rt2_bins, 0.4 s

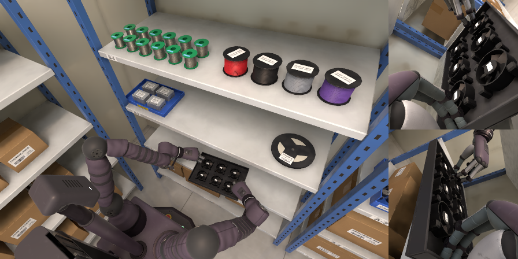R 491 -326 615, 56 7 -83, 22 95 23, 1, tips 14 33 139, 23 46 139, 6 52 140, -9 37 58, -23 36 52. L 535 -24 614, 40 -9 -91, -33 91 -23, 0, tips 15 -36 139, 24 -48 140, 7 -53 140, -9 -37 57, -23 -35 52. Camera 13 -450 1726, 50 40 -77, 52 -85 -10

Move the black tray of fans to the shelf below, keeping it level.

0 191 136 115 129 128 127 255 128 128 128 128 128 128 128 128 128 128 128 128 128 128 128 193 136 116 129 128 127 255 128 128 128 128 128 128 128 128 128 128 128 128 128 128 128
